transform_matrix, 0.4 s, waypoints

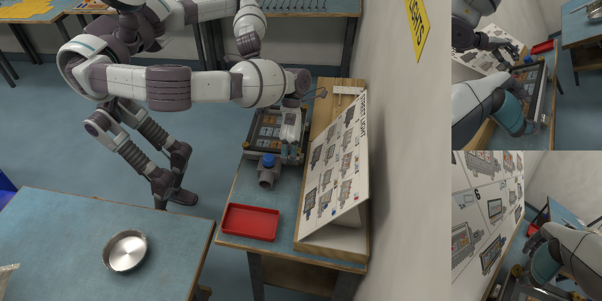R 797 -128 917, 0 0 -100, 5 -100 0, 45, tips 17 23 154, 33 88 155, 9 89 155. L 595 94 916, 0 0 -100, -68 73 0, 45, tips 25 -23 154, 34 -88 154, 9 -88 154. Base. Camera 990 -912 1769, -35 61 -71, 91 39 -12
right matrix: 0.999 0.048 -0.001 0.797 0.048 -0.999 0.001 -0.128 -0.001 -0.001 -1.000 0.917; gripper: 0.045; thumb: 0.017 0.023 0.154; index: 0.033 0.088 0.155; middle: 0.009 0.089 0.155
left matrix: -0.734 -0.679 -0.001 0.595 -0.679 0.734 0.001 0.094 0.000 0.002 -1.000 0.916; gripper: 0.045; thumb: 0.025 -0.023 0.154; index: 0.034 -0.088 0.154; middle: 0.009 -0.088 0.154
base: 0.000 0.000 0.000

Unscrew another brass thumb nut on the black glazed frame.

right matrix: 0.999 0.043 -0.002 0.806 0.043 -0.999 0.000 -0.144 -0.002 0.000 -1.000 0.917; gripper: 0.033; thumb: 0.023 0.036 0.152
left matrix: -0.735 -0.678 0.001 0.612 -0.678 0.735 0.001 0.087 -0.001 -0.001 -1.000 0.916; gripper: 0.032; thumb: 0.021 -0.036 0.152
base: 0.000 0.000 -0.001
